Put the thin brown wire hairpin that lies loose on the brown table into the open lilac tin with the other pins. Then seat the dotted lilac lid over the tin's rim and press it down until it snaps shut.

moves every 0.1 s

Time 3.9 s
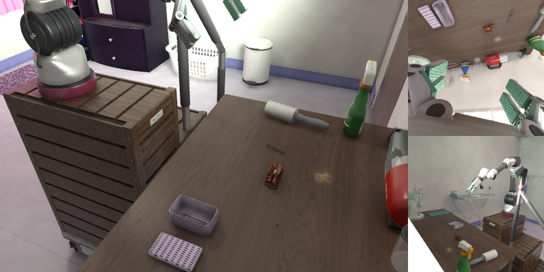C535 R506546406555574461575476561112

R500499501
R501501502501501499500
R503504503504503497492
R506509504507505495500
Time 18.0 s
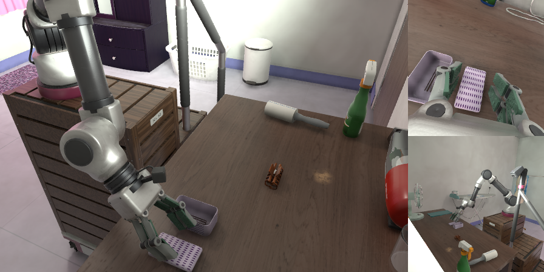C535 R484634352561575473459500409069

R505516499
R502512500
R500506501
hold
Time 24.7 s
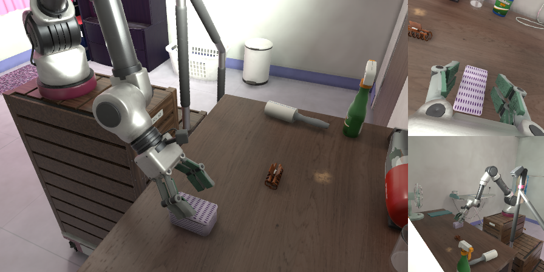C535 R492625373560574471456500410078

R481462510
R478460511
R478462511
R482469509
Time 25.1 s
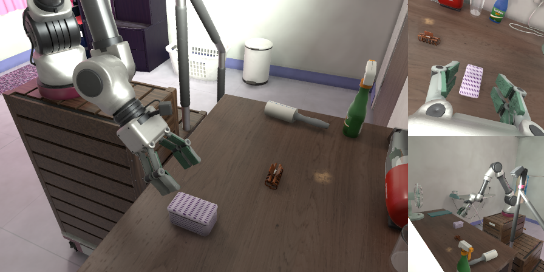C535 R485610377560574471456500410078

R487477507
R494488504
R498495502
hold
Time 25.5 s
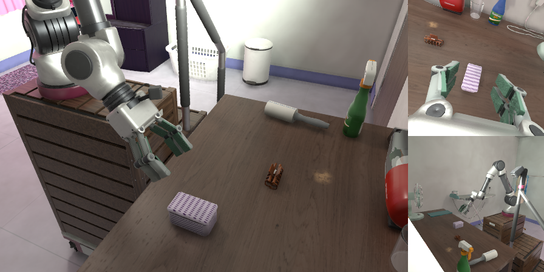C535 R481604378560575471456500410078

hold
hold
hold
hold
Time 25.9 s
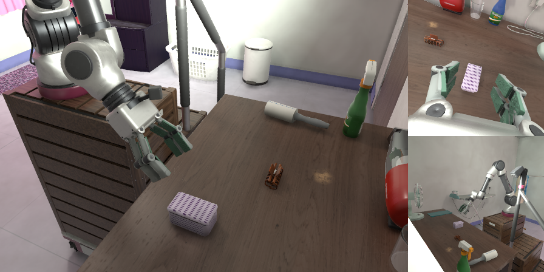C535 R481604378560575471457500410078

hold
hold
hold
hold
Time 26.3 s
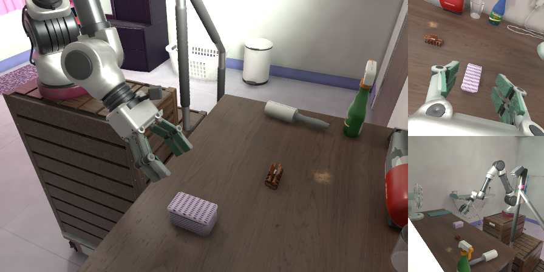C535 R481605378560575471457500410078

done
